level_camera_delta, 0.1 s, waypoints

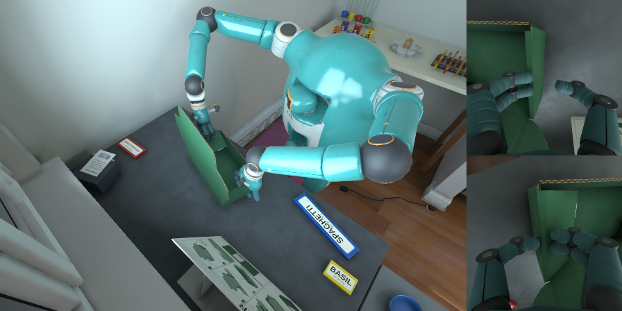R -108 773 737, 14 96 -25, 50 -29 -82, 14, tips 0 -15 125, 12 16 127, -12 16 127. L 48 765 477, -11 98 18, 51 21 -84, 30, tips 0 24 130, 12 -23 130, -12 -23 130. Base. Camera 838, 0 77 64, 100 -1 0

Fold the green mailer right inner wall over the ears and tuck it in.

R500517499509500505503t500498504i500502503m500500502 L501506500499500499503t500499500i500498503m500496503 B500500500
